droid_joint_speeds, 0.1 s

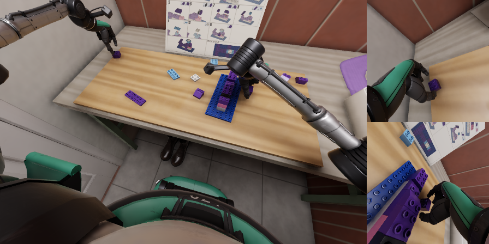R joints 61 24 -60 104 12 -110 50, 535 -117 42, -4 -40 -92, 99 -13 1, 32, tips 15 15 125, 15 79 126, 6 44 74, -10 41 66, -22 39 60. L joints 98 60 -97 57 84 -47 17, 656 523 60, 0 0 -100, -96 -28 0, 33, tips 15 -14 124, 15 -79 125, 6 -44 74, -10 -40 66, -21 -39 59. Torso joints 210. Base. Camera 141 20 420, 46 16 -87, 25 -97 -4

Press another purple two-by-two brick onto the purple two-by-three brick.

[0.00, 0.00, 0.00, 0.00, 0.00, 0.00, 0.00, 0.67, 0.000, 0.000, 0.000, 0.000, 0.000, 0.000, 0.000, 0.000, 0.000, 0.000, 0.000, 0.000, 0.000, 0.000, 0.000, 0.00, 0.00, 0.00, 0.00, 0.00, 0.00, 0.00, 0.66, 0.000, 0.000, 0.000, 0.000, 0.000, 0.000, 0.000, 0.000, 0.000, 0.000, 0.000, 0.000, 0.000, 0.000, 0.000, 0.000, 0.000, 0.000, 0.00]
